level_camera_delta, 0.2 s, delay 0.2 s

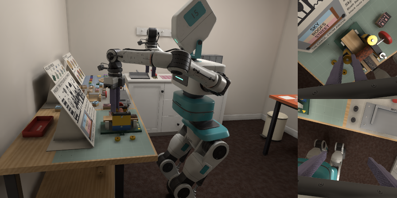R 22 245 1337, 0 100 0, -29 0 96, 128. L -149 357 920, 0 100 0, 33 0 94, 25. Base. Camera 1327, 2 31 95, 100 -5 0

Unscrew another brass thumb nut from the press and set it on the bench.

R500500500 L501500500500389500476
